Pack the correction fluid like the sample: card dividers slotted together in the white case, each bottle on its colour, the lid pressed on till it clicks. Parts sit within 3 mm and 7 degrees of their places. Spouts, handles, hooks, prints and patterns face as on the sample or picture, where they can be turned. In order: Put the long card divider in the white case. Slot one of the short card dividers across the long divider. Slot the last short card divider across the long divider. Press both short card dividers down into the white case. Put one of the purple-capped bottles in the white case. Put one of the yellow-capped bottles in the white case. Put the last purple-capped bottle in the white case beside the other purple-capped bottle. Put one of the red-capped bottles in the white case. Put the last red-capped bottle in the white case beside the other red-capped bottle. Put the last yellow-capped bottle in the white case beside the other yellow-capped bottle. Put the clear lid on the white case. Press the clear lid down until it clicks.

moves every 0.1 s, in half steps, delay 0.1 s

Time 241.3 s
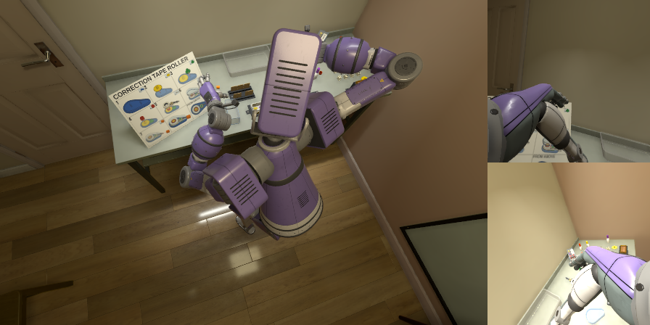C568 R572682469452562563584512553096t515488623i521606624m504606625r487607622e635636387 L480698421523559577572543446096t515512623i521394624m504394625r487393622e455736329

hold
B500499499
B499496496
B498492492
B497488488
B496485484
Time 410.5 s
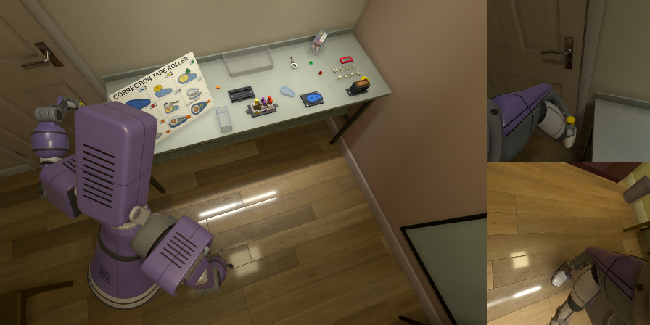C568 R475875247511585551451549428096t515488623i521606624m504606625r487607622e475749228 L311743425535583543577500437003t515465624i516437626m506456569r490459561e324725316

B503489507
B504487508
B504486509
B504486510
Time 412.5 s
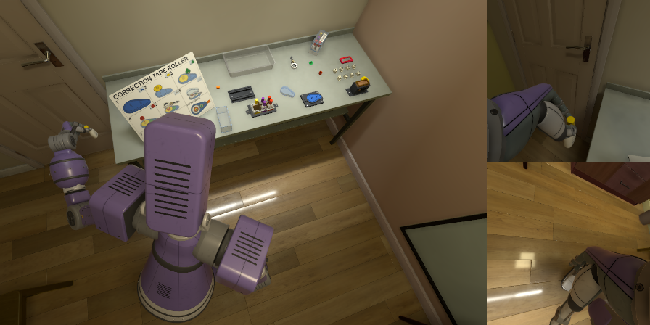C568 R522875250501585552466549420096t515488623i521606624m504606625r487607622e525749231 L326743392526583550588500453003t515465624i516437626m506456569r490459561e360725288

B511467522
B511466523
B511466523
B511464523
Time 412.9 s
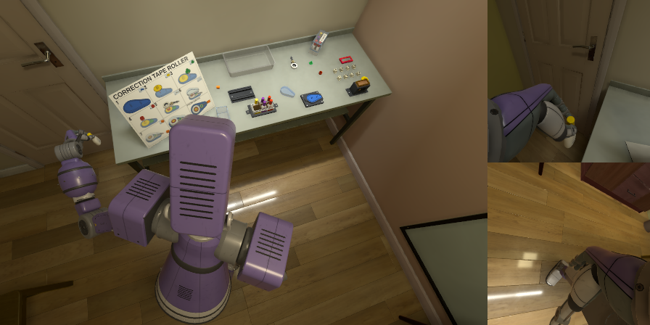C568 R537875253498585552472549418096t515488623i521606624m504606625r487607622e541749235 L332743382523583551591500459003t515465624i516437626m506456569r490459561e372725280

B511463524
B512463525
B512463525
B513462525
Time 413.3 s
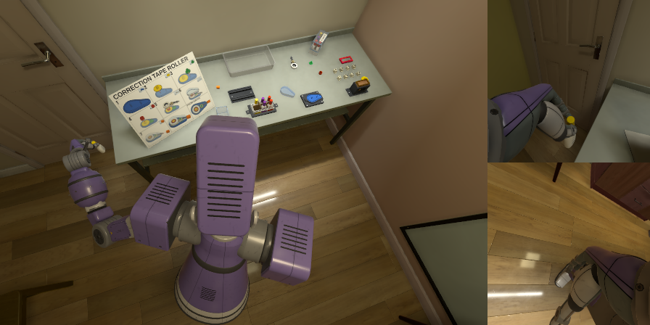C568 R553875257494585552478549416096t515488623i521606624m504606625r487607622e558749239 L339742371519583553594500465003t515465624i516437626m506456569r490459561e387725273

B512462525
B512461526
B513460527
B513460526
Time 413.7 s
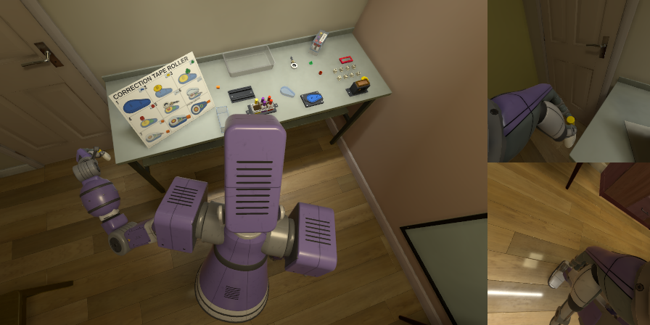C568 R567875262491585551483549415096t515488623i521606624m504606625r487607622e576749245 L347743362516583554596500472003t515465624i516437626m506456569r490459561e403725266

B513459527
B513458528
B514459528
B514458528
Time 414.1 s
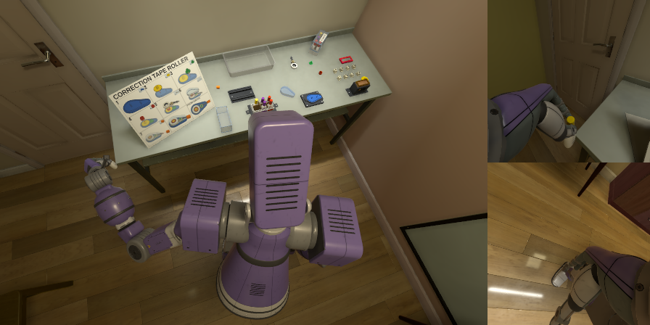C568 R586875270486585550491549413096t515488623i521606624m504606625r487607622e594749253 L358743350511583555598500480003t515465624i516437626m506456569r490459561e420725260

B514458527
B514458528
B514458528
B513458528
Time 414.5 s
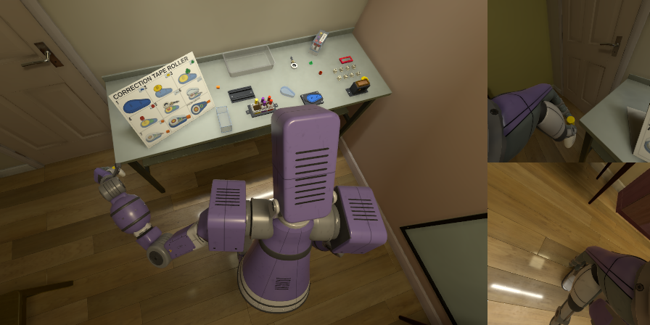C568 R603875279482585549498549413096t515488623i521606624m504606625r487607622e613749263 L369743340506583556599500488003t515465624i516437626m506456569r490459561e438725256

B513457528
B514458528
B514458528
B514457529
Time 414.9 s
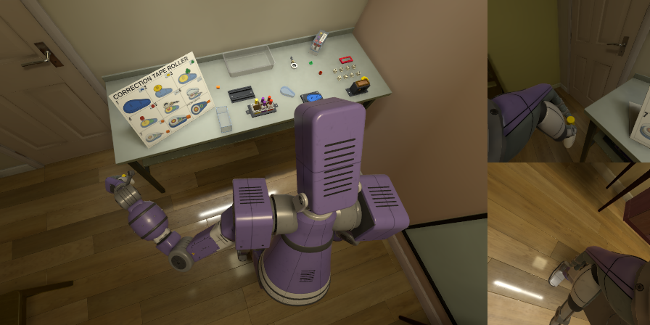C568 R620875290478585547505549413096t515488623i521606624m504606625r487607622e630749275 L381742331502583556600500497003t515465624i516437626m506456569r490459561e457725253

B513458528
B514458528
B514458528
B513459527
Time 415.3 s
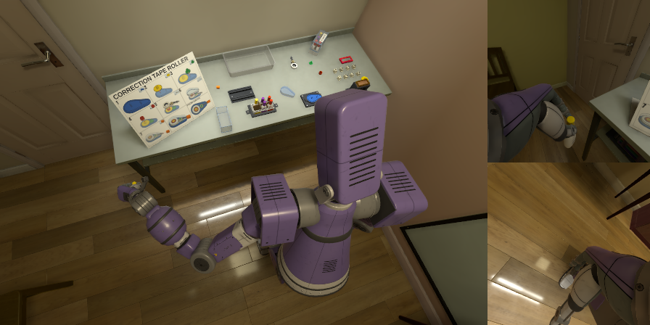C568 R635875302474585545512549414096t515488623i521606624m504606625r487607622e647749288 L394743322497583556600500505003t515465624i516437626m506456569r490459561e476725251

B513459527
B513459527
B513460527
B513460527
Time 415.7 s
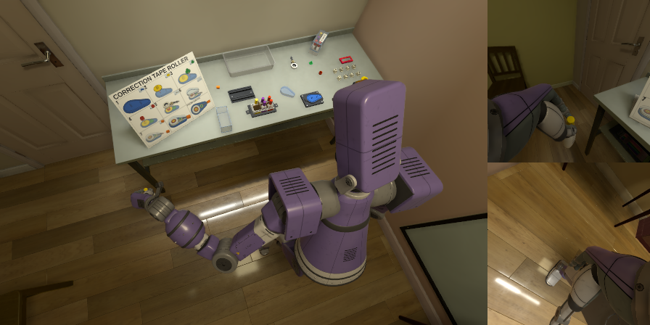C568 R648875313471585543519549415096t515488623i521606624m504606625r487607622e662749302 L406743316493583556599500512003t515465624i516437626m506456569r490459561e495725251

B513460527
B513460526
B513461526
B512462525
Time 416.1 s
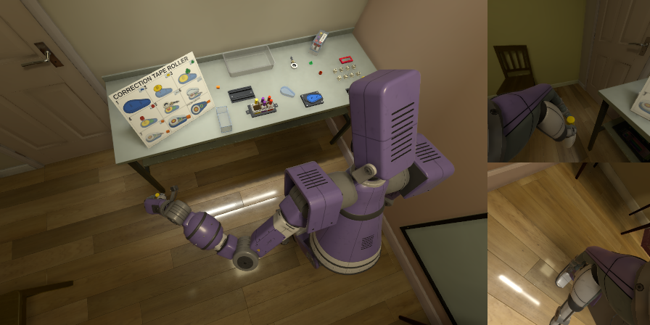C568 R660875326468585541525549417096t515488623i521606624m504606625r487607622e676749316 L419743311489583555598500520003t515465624i516437626m506456569r490459561e513725253

B512462526
B512463524
B512462525
B512464524
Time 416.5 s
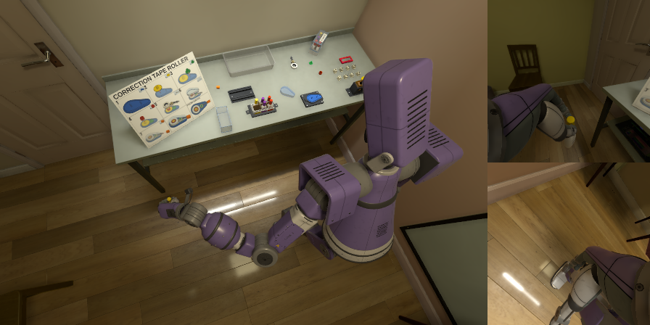C568 R673875342465585538532549419096t515488623i521606624m504606625r487607622e687749331 L433743306484583554596500528003t515465624i516437626m506456569r490459561e530725256

B511465524
B511466523
B510466522
B510467521
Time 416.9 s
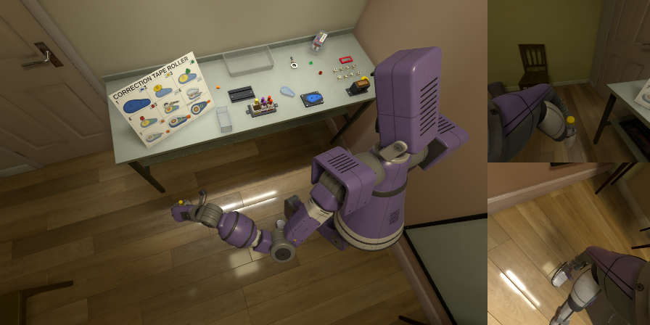C568 R682875355462585535538549422096t515488623i521606624m504606625r487607622e697749345 L446743303480583552594500535003t515465624i516437626m506456569r490459561e546725259

B510468521
B510469521
B510470521
B510470519
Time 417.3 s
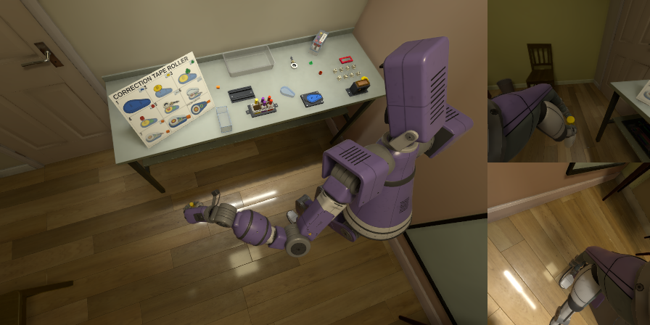C568 R689875366460585533542549424096t515488623i521606624m504606625r487607622e705749359 L456742301477583551592500540003t515465624i516437626m506456569r490459561e560725264

B509472518
B508473518
B508474518
B508475517
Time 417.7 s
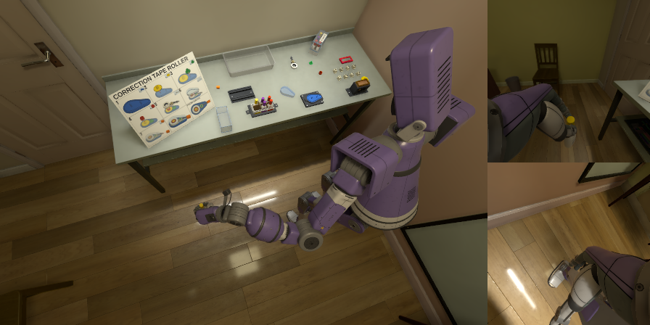C568 R695875380458585531547549427096t515488623i521606624m504606625r487607622e712749372 L467743299474583550589500546003t515465624i516437626m506456569r490459561e572725268

B508476516
B507477515
B506478514
B506479514
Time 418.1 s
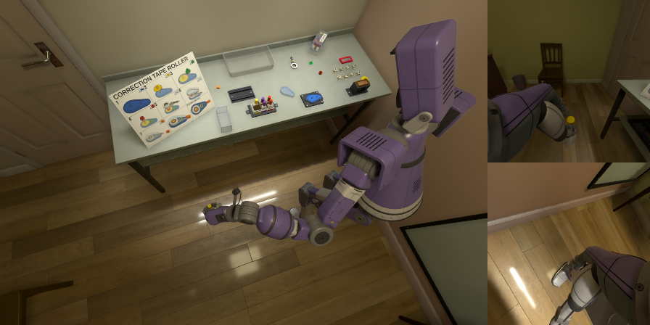C568 R700875390457585528550549429096t515488623i521606624m504606625r487607622e717749383 L476743299472583548587500550003t515465624i516437626m506456569r490459561e582725273

B506481513
B506482512
B505483511
B505484510
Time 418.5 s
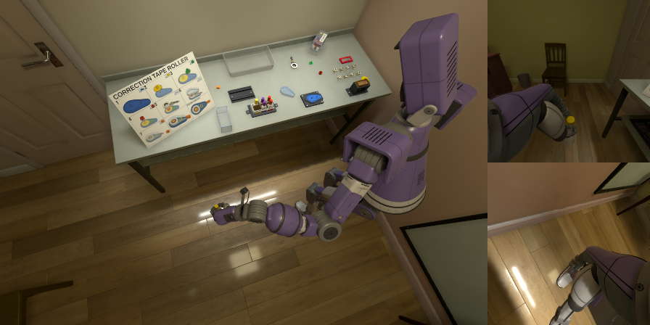C568 R703875397456585527553549431096t515488623i521606624m504606625r487607622e720749392 L482742299470583547585500553003t515465624i516437626m506456569r490459561e590725277

B505485510
B504486509
B503488508
B503490507
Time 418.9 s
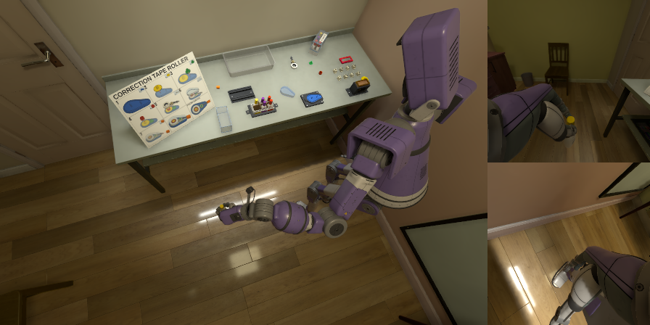C568 R706875405455585525555549433096t515488623i521606624m504606625r487607622e723749399 L488743299469583546583500556003t515465624i516437626m506456569r490459561e596725280

B503491506
B503492505
B502493504
B502494504
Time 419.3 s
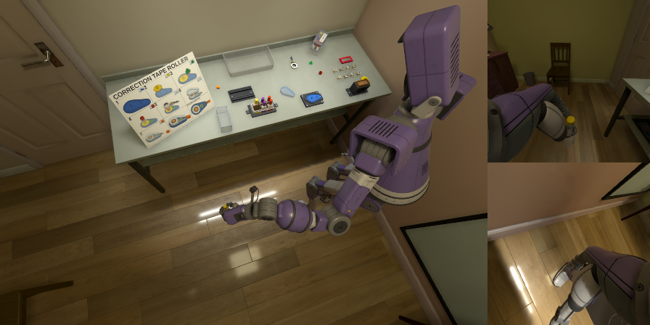C568 R707875409454585525556549434096t515488623i521606624m504606625r487607622e724749403 L491743299468583546582500557003t515465624i516437626m506456569r490459561e599725282

B501496503
hold
B500499501
hold
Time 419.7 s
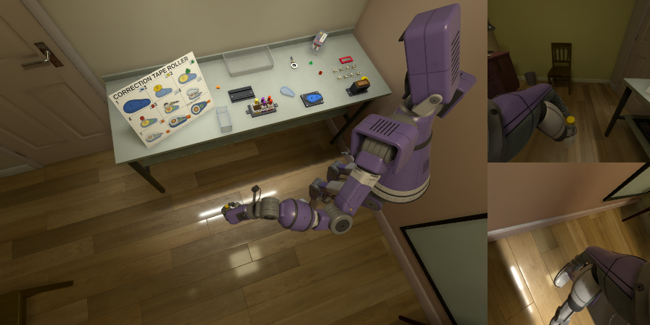C568 R708875411454585524557549434096t515488623i521606624m504606625r487607622e725749405 L493743299467583545581500558003t515465624i516437626m506456569r490459561e601725283

hold
hold
hold
L500482500
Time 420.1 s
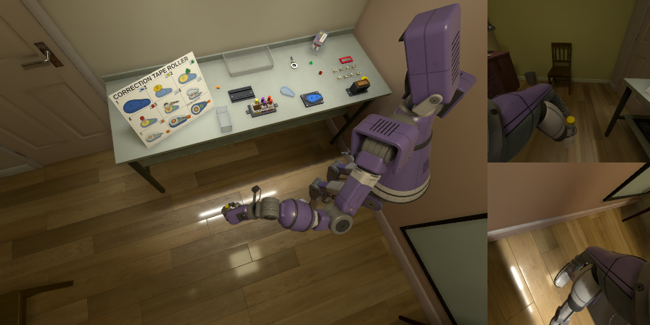C568 R708875411454585524557549434096t515488623i521606624m504606625r487607622e725749405 L493743299467583545581500558003t515465624i516437626m506456569r490459561e601725283

L501464504
L507458522500498500500
L513462546500496500500
L523476581500492500500
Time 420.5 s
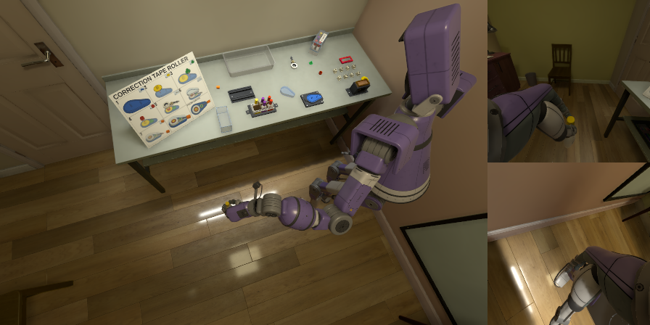C568 R708875411454585524557549434096t515488623i521606624m504606625r487607622e725749405 L494736302467583545581500559003t515465624i516437626m506456569r490459561e600723282

L532492610500490500500
L536500624500488500500t501495499m500500499
L536500624500488500500e473514531
L534498625502488499500e463508534
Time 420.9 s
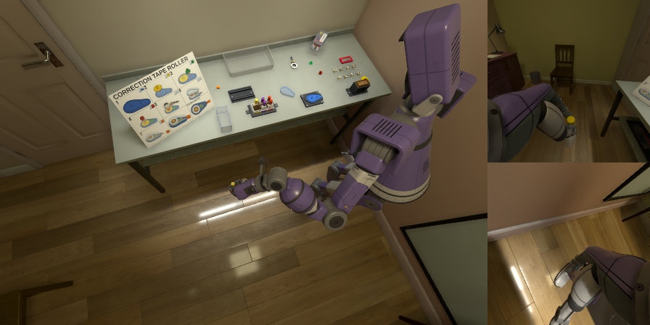C568 R708875411454585524557549434096t515488623i521606624m504606625r487607622e725749405 L500734321464583542577501564003t515465624i516438626m506456569r490459561e598727287

L534500623502488499500e455506543
L533500621500488500500e448506553
L534500623500488500500
L536500624502490499500
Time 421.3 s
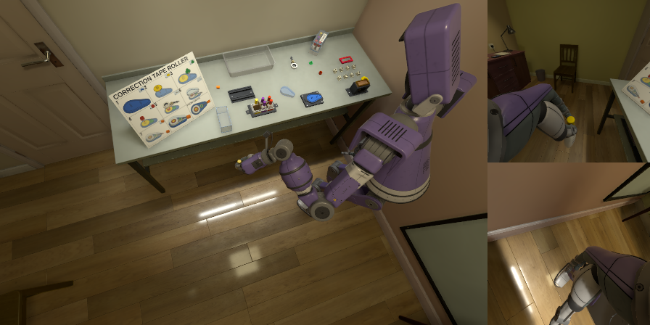C568 R708875411454585524557549434096t515488623i521606624m504606625r487607622e725749405 L508734350459583538569501572003t515465624i516438626m506456568r490459561e589729296

L536500624502490499500
L534502623499490498500
L535502627499488498500
L533500621502490499500e498528638
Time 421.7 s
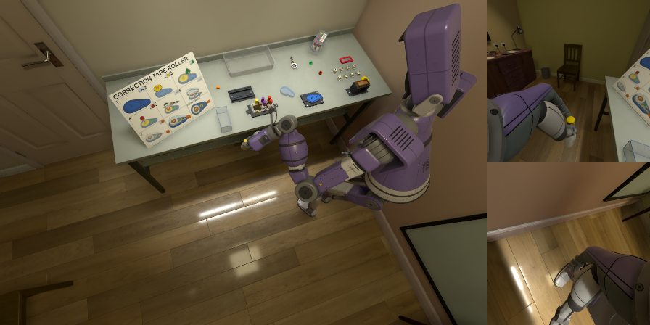C568 R708875411454585524557549434096t515488623i521606624m504606625r487607622e725749405 L514734373456583535564501577003t515465624i516438626m506456568r490459561e578732316

L531500612503492500500e537542656
L533502611500490500500e555534660
L536500621500488500500e553512654
L536498624500488500500e544488635
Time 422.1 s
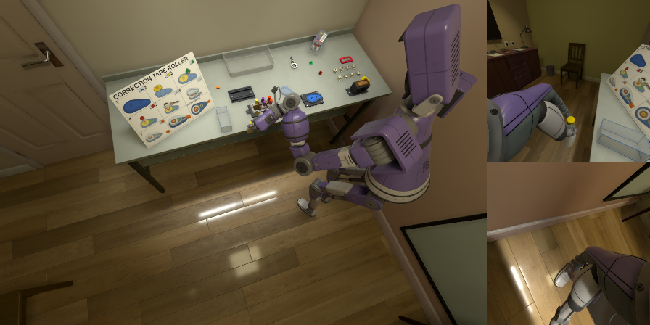C568 R708875411454585524557549434096t515488623i521606624m504606625r487607622e725749405 L522734400454583531556500583003t515465624i516438626m506456568r490459561e583738347

L536500624500488500500e538474620
L533506621501490502500
L531514615501490502500
L525530592500492500500
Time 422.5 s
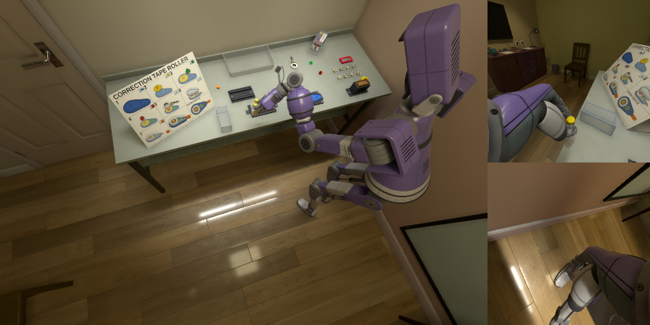C568 R708875411454585524557549434096t515488623i521606624m504606625r487607622e725749405 L528734424452583528550500587003t515465624i516438626m506456568r490459561e591733374

L520546568500494500500e511476537
L510552535e499492508
L503546518e496498498
L502534509e496502495
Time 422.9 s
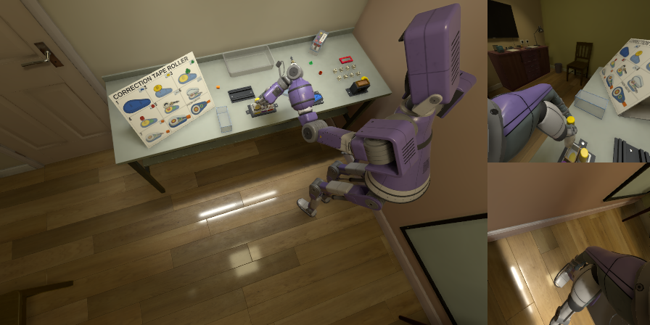C568 R708875411454585524557549434096t515488623i521606624m504606625r487607622e725749405 L532742439450583525545501589003t515465624i516438626m506456568r490459561e594728384

L501520504
hold
L500502500
hold
hold
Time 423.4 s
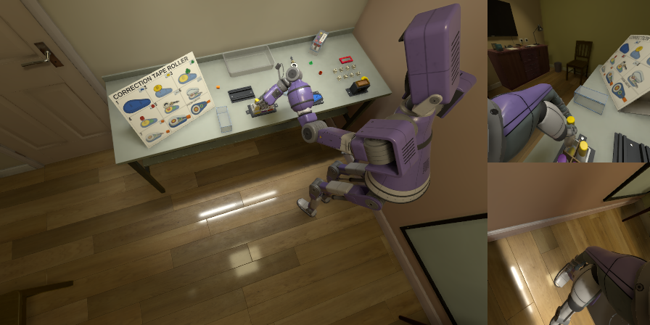C568 R708875411454585524557549434096t515488623i521606624m504606625r487607622e725749405 L533747440450583525546500589003t515465624i516438626m506456568r490459561e594728383

hold
hold
hold
L500500497
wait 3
L503502508
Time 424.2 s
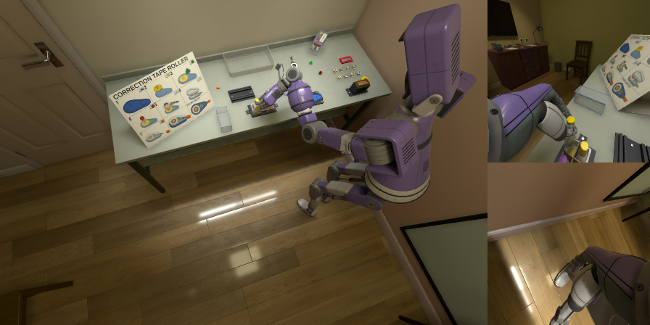C568 R708875411454585524557549434096t515488623i521606624m504606625r487607622e725749405 L533747440450583525546500589003t515465624i516438626m506456568r490459561e594729383

L507506515e496492508
L509506518e495488509
L507506515e496488508
L506504511e498492507
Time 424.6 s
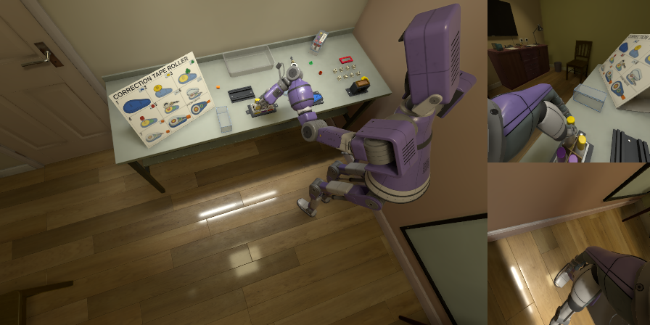C568 R708875411454585524557549434096t515488623i521606624m504606625r487607622e725749405 L534748442450583525546500589003t515465624i516438626m506456568r490459561e594727384

L502504506
hold
L501504502
L501506502
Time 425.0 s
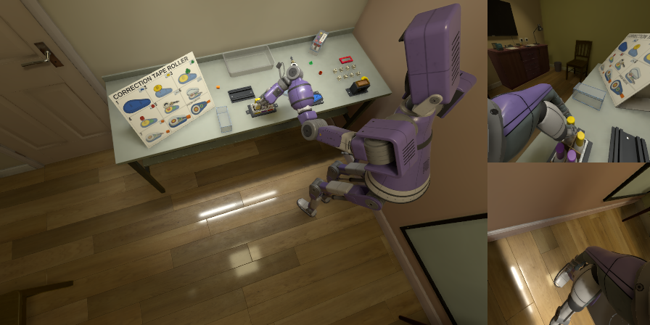C568 R708875411454585524557549434096t515488623i521606624m504606625r487607622e725749405 L534749443450583525546500589004t515465625i516438626m506456568r490459561e593726385

L500510500
L500508500
L500508500
hold
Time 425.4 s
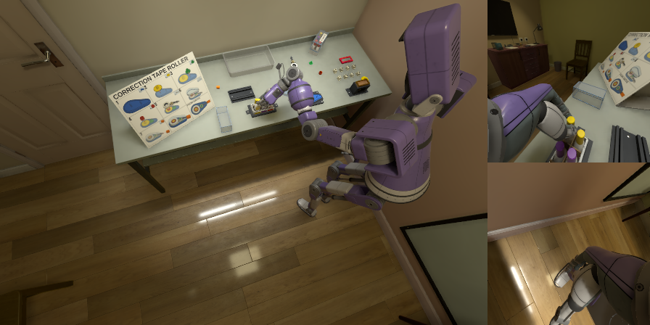C568 R708875411454585524557549434096t515488623i521606624m504606625r487607622e725749405 L534751444450583525546500589004t515465625i516438626m506456568r490459561e594726385

hold
hold
L500510500
L500520497
L499528496
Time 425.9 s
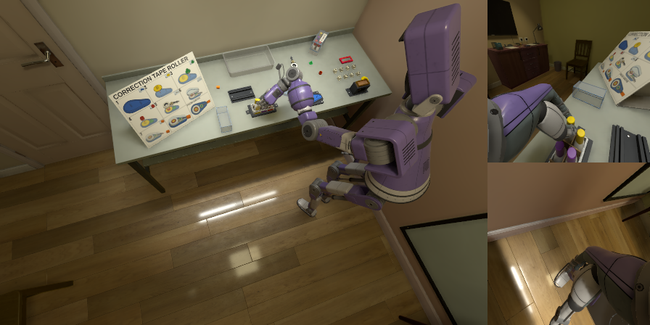C568 R708875411454585524557549434096t515488623i521606624m504606625r487607622e725749405 L534752444450583525546500589004t515465625i516438626m506456568r490459561e594727385

L498528497
L499520498
L502512499
L502504499
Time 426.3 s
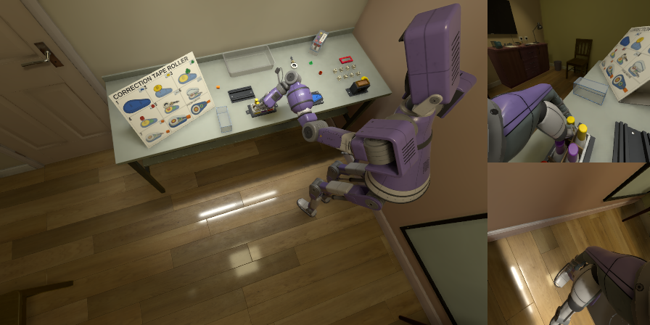C568 R708875411454585524557549434096t515488623i521606624m504606625r487607622e725749405 L534757443450583525546500589004t515465625i516438626m506456568r490459561e595728384

hold
hold
L500500500t500497499i500503499
L500502500t499500500i500501500
Lt500501500i500499500
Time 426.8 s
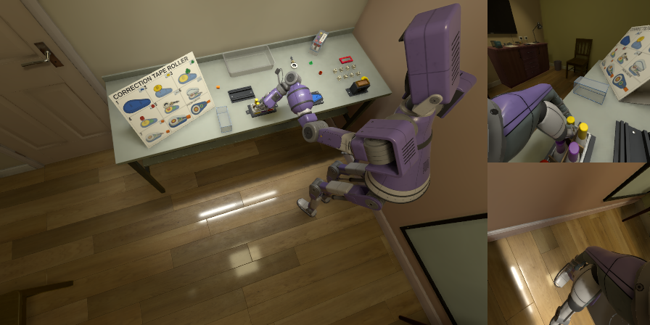C568 R708875411454585524557549434096t515488623i521606624m504606625r487607622e725749405 L534758443450583525546500589004t515465625i516438626m506456568r490459561e595728384

Lt500502500i500498500
Li500497500
Lt500503500i499497500
Lt500504500m500500502r500500502
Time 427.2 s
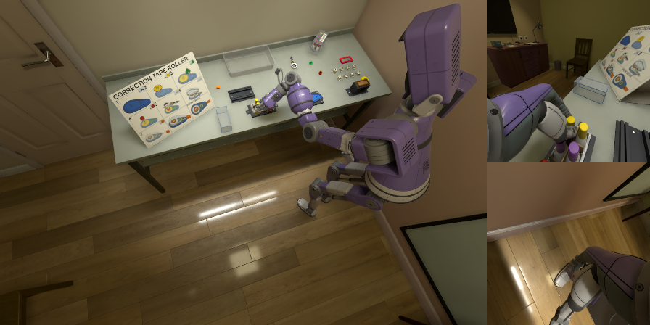C568 R708875411454585524557549434096t515488623i521606624m504606625r487607622e725749405 L534758443450583525546500589007t515468625i516436626m506456568r490459561e595728384

Li499500500m500501503r500501503
L500494500t500503500i500500499m500501504r500501504
L500478500t500507500i500494500
L491462495500504500500t500512500i500488500m500500502
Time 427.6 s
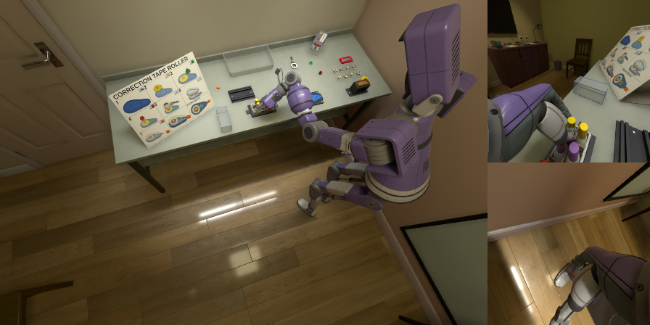C568 R708875411454585524557549434096t515488623i521606624m504606625r487607622e725749405 L534758443450583525546500589011t515472625i515434626m506457571r490459564e595728384

L472454481501514502500t500516500i500484500m500499502r500500501
L447456465501528502500t500518500i500484500
L420468446501542502500t500516500i500485500e442524409
L397476433502554503500e432520380
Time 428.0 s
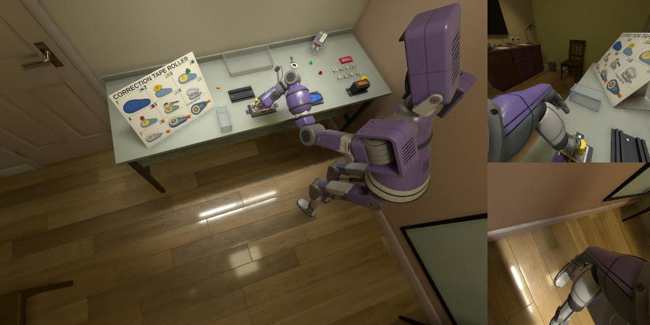C568 R708875411454585524557549434096t515488623i521606624m504606625r487607622e725749405 L531750441452583529552500585033t515486625i515420626m506457574r490460566e590730378

L392480429504558502500e435510373
L391478428505560504500e439494375
L392480429505558504500e444480382
L402486439504552502500e452468403
